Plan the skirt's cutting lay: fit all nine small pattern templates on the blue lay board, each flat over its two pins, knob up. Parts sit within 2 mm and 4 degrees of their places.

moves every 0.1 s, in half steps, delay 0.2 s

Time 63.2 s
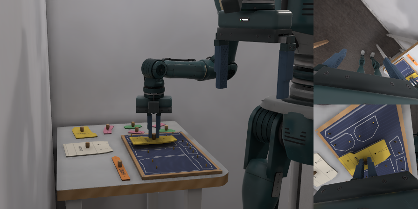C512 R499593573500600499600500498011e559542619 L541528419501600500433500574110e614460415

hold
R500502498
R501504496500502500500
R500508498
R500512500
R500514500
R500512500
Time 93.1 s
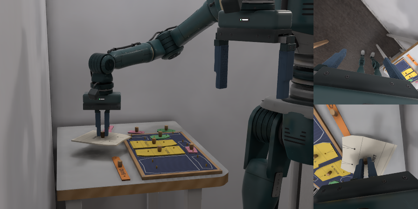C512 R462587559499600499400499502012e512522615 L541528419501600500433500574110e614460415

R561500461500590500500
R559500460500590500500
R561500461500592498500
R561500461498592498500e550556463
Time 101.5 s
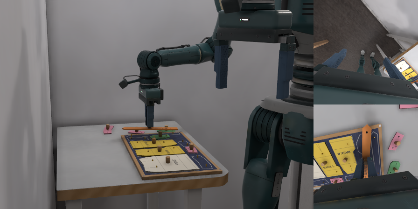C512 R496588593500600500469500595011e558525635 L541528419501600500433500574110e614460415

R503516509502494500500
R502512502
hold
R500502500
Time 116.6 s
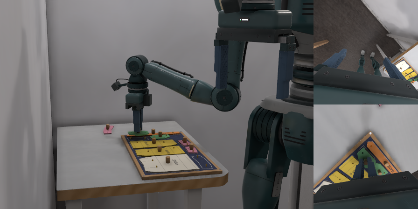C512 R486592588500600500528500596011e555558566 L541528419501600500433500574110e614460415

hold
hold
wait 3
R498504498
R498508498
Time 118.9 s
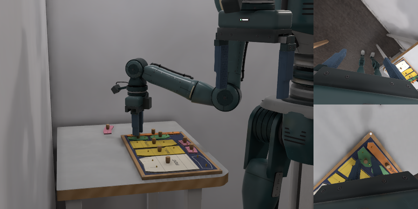C512 R485593588500600500528500596029e555558566 L541528419501600500433500574110e614460415

R447496567500508500500
R432498585500512500500
R425500594500514500500
R422502597500514500500
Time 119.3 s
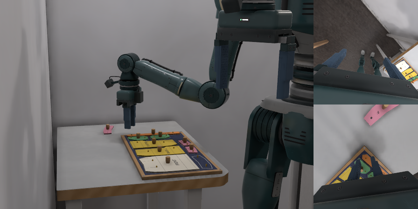C512 R477591599501600500533500594029e546557572 L541528419501600500433500574110e614460415

R432506589502512502500
R442506576502510502500
R458508552500508500500
R475506531
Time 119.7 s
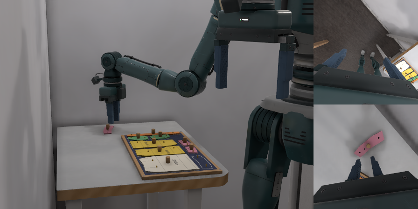C512 R461592618501600499542500591029e529550584 L540528419501600500433500574110e614460415

R490504513
R497502506502500502500
hold
hold
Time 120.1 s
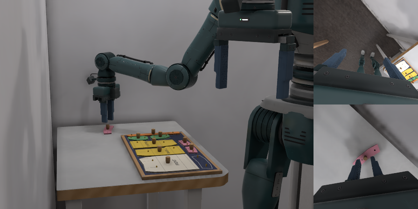C512 R456593624501600499545501589029e522545589 L541528419501600500433500574110e614460415

hold
hold
R498506498
R498514498
R498522498
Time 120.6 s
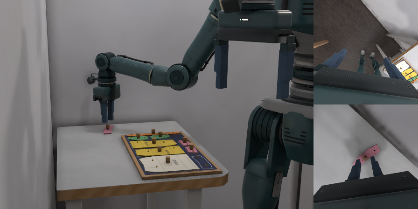C512 R456593624500600500545500589029e522546589 L541528419501600500433500574110e614460415

R500524498
R500520500
R500512500500500500470
R500506500
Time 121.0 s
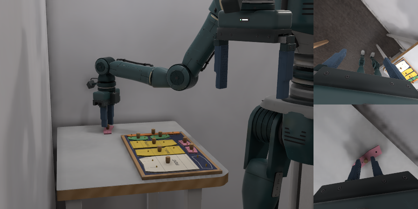C512 R456597624500600499545500589029e522546589 L541528419501600500433500574110e614460415

hold
hold
hold
hold
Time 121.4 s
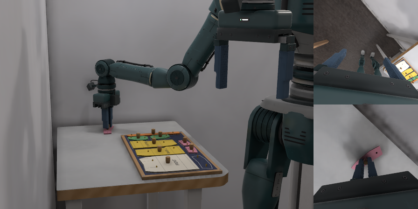C512 R456599624500600499545500589012e522546589 L541528419501600500433500574110e614460415

R500498500
R500492500
R500482500
R503470496500496500500
R510462487500488500500
R527462470500468498500
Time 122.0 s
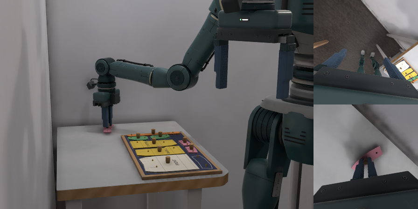C512 R456597624500600499545500589011e523546589 L541528419501600500433500574110e614460415

R542466450500446498500
R559480430500428500500
R571492418498414500500
R576498413498408498500
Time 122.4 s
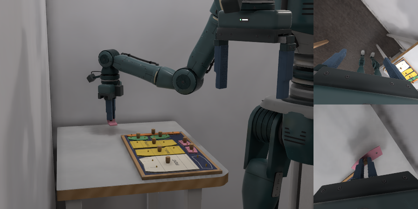C512 R461589618500600500523500597011e529549588 L540528419501600500433500574110e614460415

R579500409498404498500
R576502411498404500500
R579502409498404500500e585506513
R579502409498404498500e576498518
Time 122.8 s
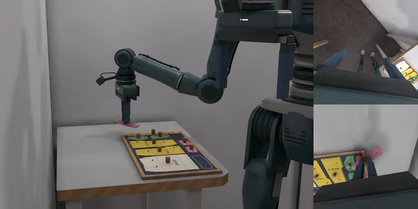C512 R477587600500600500459499591011e548555588 L541528419501600500433500574110e614460415

R577502409500404498500e569492527
R576502411498404500500e560486533
R576502411498404500500e549484538
R577500409498404500500e534482540
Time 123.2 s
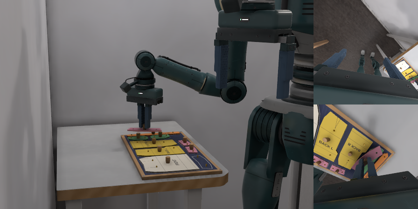C512 R493587581499600501409499542011e565555592 L541528419501600500433500574110e614460415

R577500409500406500500e516482539
R579502409500404498500e500484536
R576502411498404498500e483490530
R574502412498406500500e471496520
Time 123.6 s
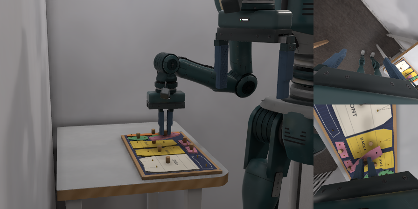C512 R510587561498600500404499473011e572551600 L541528419501600500433500574110e614460415

R574504412500408500500e460502508
R566510423500420500500e458504496
R552516439500434500500e465506491
R532520462500458500500
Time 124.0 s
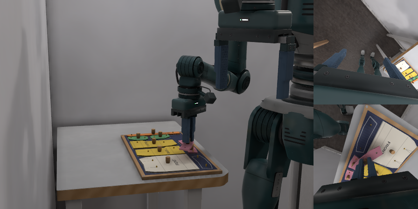C512 R528588540498600500450499414011e565551604 L541528419501600500433500574110e614460415

R517520480498478498500
R507516493498492498500
R500512498
hold
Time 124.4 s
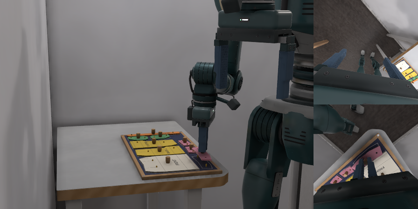C512 R534591533499600499474499403011e562551603 L541528419501600500433500574110e614460415

hold
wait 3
R500502500
R500504502
R502508502
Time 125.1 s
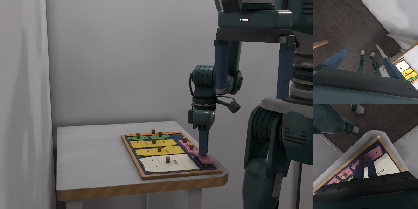C512 R534593533499600499475499403011e562551603 L541528419501600500433500574110e614460415

R500512500
R500514500
R500512500
hold
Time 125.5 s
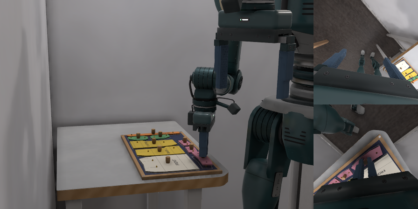C512 R534594533499600499475499403011e562551604 L541528419501600500433500574110e614460415

R500502500
hold
hold
R500500500500500500518
hold
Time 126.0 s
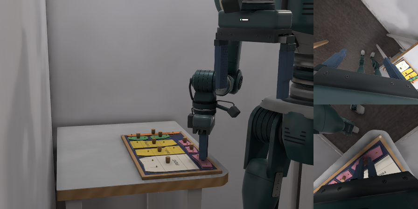C512 R534596533499600499475499403011e562551604 L541528419501600500433500574110e614460415

hold
hold
R500494500
R500484500
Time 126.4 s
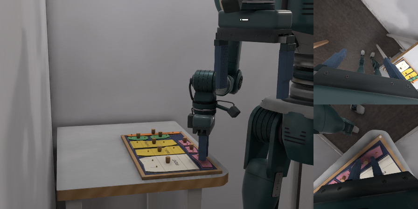C512 R534596533499600499475499403029e562551604 L541528419501600500433500574110e614460415

R496466501
R491446507
R473434516e481504493
R451426531e464500499
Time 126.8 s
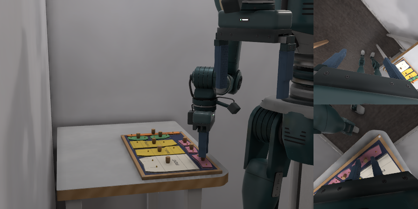C512 R534592534499600499475499403029e561551604 L541528419501600500433500574110e614460415

R437430541502500500500e426484523
R431440544e400464543
R444460536e419462540
R464476523e451472527
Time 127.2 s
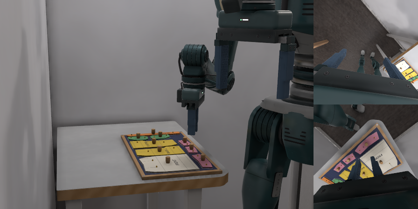C512 R525577539499600499475499403029e552550605 L541528419501600500433500574110e614460415

R484490510e478484515
hold
hold
hold
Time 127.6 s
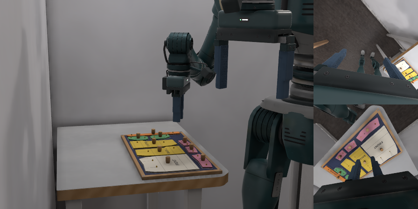C512 R516571545499600499475499403029e540544612 L541528419501600500433500574110e614460415

hold
hold
hold
hold
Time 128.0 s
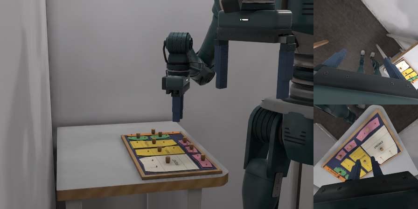C512 R516571545499600500474499403029e540544612 L541528419501600500433500574110e614460415

hold
hold
hold
hold
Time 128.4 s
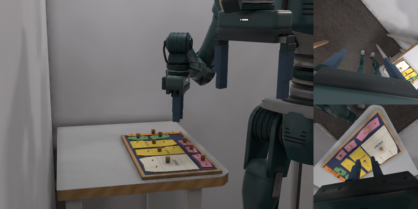C512 R516571545499600500474499403029e540544612 L541528419501600500433500574110e614460415

done
